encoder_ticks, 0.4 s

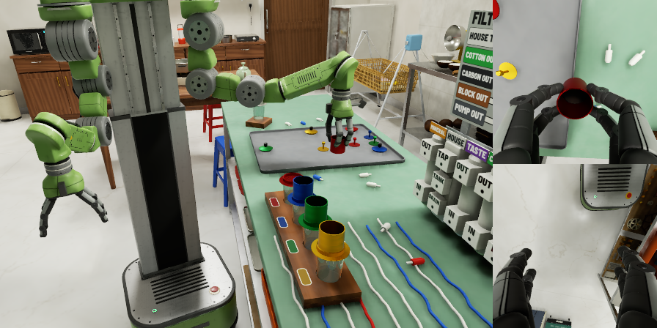R joints 18 -35 58 94 68 -158 -39, 358 -286 58, 0 0 -100, 0 100 0, 126, tips 18 -74 147, 18 74 147, -18 74 147, -18 -74 147. L joints 57 -7 74 44 123 144 -127, 325 574 113, 0 1 -100, 97 -23 0, 33, tips 19 24 146, 18 -25 146, -18 -24 146, -18 25 146. Torso joints 699. Base. Camera 1279 -163 579, -84 34 -42, 39 92 -4
2251,1648,2706,3113,2825,254,1599,126,18,-74,147,18,74,147,-18,74,147,-18,-74,147,2695,1971,2893,2548,3442,3690,600,33,19,24,146,18,-25,146,-18,-24,146,-18,25,146,699,0,0,2048

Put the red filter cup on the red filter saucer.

2252,1648,2706,3114,2826,255,1599,126,18,-74,147,18,74,147,-18,74,147,-18,-74,147,2549,1900,2971,2558,3412,3731,566,18,19,13,142,18,-8,141,-18,-8,140,-18,7,140,699,0,0,2048
